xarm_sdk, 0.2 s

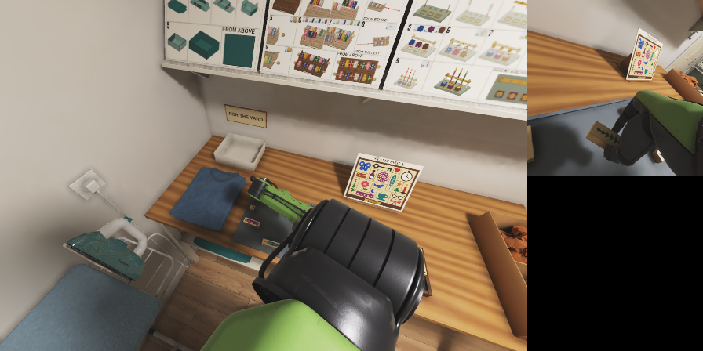R 323 -470 91, 0 -1 -100, -54 -84 1, 12, tips 15 27 125, 15 64 126, 7 44 72, -10 40 64. Base. Head -52 49. Camera 98 -62 828, 41 -52 -75, -78 -62 0
arm.set_servo_cartesian([323.4, -470.3, 91.5, 179.6, -0.6, -32.9])
arm.set_gripper_position(103)
arm.move_thumb(14.7, 27.5, 124.5)
arm.move_index(15.0, 64.4, 125.6)
arm.move_middle(6.5, 43.9, 72.1)
arm.move_ring(-10.0, 40.3, 64.0)
base.move(0.0, 0.0, 0.0)
head.move(-51.6, 48.8)

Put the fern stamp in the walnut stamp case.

arm.set_servo_cartesian([316.5, -460.6, 91.3, 178.6, -0.3, -41.9])
arm.set_gripper_position(0)
arm.move_thumb(14.8, 30.4, 124.1)
arm.move_index(14.9, 61.9, 125.0)
arm.move_middle(6.5, 43.8, 71.8)
arm.move_ring(-10.0, 40.3, 63.9)
head.move(-51.5, 48.8)
